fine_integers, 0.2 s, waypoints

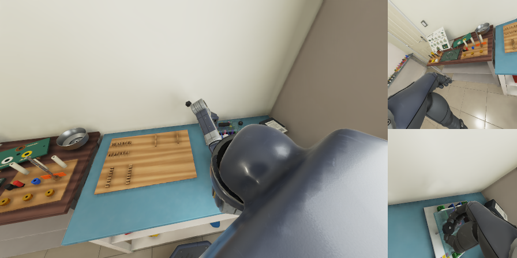R 414 -634 91, 0 0 -100, -6 -100 0, 19, tips 17 28 124, 25 65 125, 6 59 124, -10 43 56, -22 42 51. L 354 394 374, 0 0 -100, -100 0 0, 96, tips 15 12 123, 21 -106 124, 4 -106 125, -13 -107 122, -28 -104 102. Base. Head -52 44. Camera 82 -64 693, 44 -57 -70, -79 -62 0
41360,-63447,9057,31398,-991,-25,1878,1669,2797,12365,2461,6453,12549,586,5897,12410,-1044,4287,5575,-2192,4170,5117,35446,39409,37356,22181,-22209,-17,9600,1505,1206,12306,2108,-10569,12422,400,-10622,12529,-1252,-10688,12155,-2812,-10438,10221,0,0,0,-9057,7688

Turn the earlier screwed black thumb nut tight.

41368,-63505,9008,31426,-952,-23,671,1668,2674,12373,2440,6559,12551,588,5997,12412,-1068,4323,5552,-2149,4165,5115,35409,39360,37391,22190,-22216,-7,9600,1505,1206,12306,2108,-10569,12422,400,-10622,12529,-1252,-10688,12155,-2812,-10438,10221,-14,2,-12,-9053,7687
